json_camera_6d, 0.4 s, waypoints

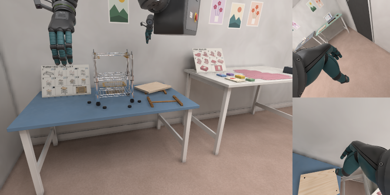R 10 -555 1650, -2 94 35, -9 -35 93, 25, tips 15 19 124, 15 75 126, 6 44 74, -10 40 66. L -258 -120 504, -3 94 34, -29 -33 90, 73, tips 15 -3 125, 21 -91 125, 4 -91 125, -13 -91 122. Base. Camera 529, 2 -94 -34
{"right": {"position": [0.010, -0.555, 1.650], "rotation": [-0.996, 0.012, -0.087, -0.086, -0.347, 0.934], "gripper": 0.025, "thumb": [0.015, 0.019, 0.124], "index": [0.015, 0.075, 0.126], "middle": [0.006, 0.044, 0.074], "ring": [-0.010, 0.040, 0.066]}, "left": {"position": [-0.258, -0.120, 0.504], "rotation": [-0.956, 0.069, -0.284, -0.291, -0.334, 0.897], "gripper": 0.073, "thumb": [0.015, -0.003, 0.125], "index": [0.021, -0.091, 0.125], "middle": [0.004, -0.091, 0.125], "ring": [-0.013, -0.091, 0.122]}, "base": [0.000, 0.000, 0.000]}

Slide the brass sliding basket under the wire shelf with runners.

{"right": {"position": [0.010, -0.555, 1.651], "rotation": [-0.996, 0.009, -0.089, -0.087, -0.348, 0.933], "gripper": 0.025, "thumb": [0.015, 0.019, 0.124], "index": [0.015, 0.075, 0.126], "middle": [0.006, 0.044, 0.073], "ring": [-0.010, 0.040, 0.065]}, "left": {"position": [-0.258, -0.120, 0.504], "rotation": [-0.956, 0.071, -0.284, -0.291, -0.332, 0.897], "gripper": 0.073, "thumb": [0.015, -0.003, 0.125], "index": [0.021, -0.091, 0.125], "middle": [0.004, -0.091, 0.125], "ring": [-0.013, -0.092, 0.122]}, "base": [0.000, 0.000, 0.206]}
